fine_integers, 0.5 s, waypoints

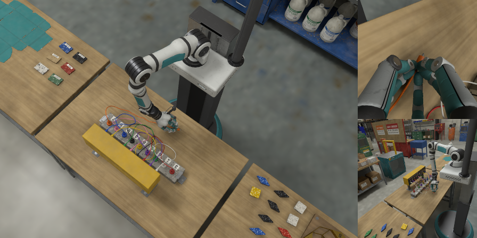R 302 78 43, -27 64 -72, 96 17 -22, 8, tips 0 -13 144, 10 -3 143, 7 9 144, -6 11 144, -11 -6 144. Base. Camera 1022 525 1965, -37 -22 -90, -61 79 6
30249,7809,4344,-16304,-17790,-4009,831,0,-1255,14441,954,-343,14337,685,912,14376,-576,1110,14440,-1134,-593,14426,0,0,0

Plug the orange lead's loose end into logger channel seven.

30268,7716,6147,-16289,-17780,-4009,0,0,-855,14241,454,-143,14037,385,512,14076,-276,410,14040,-617,-191,14116,8,-1,0
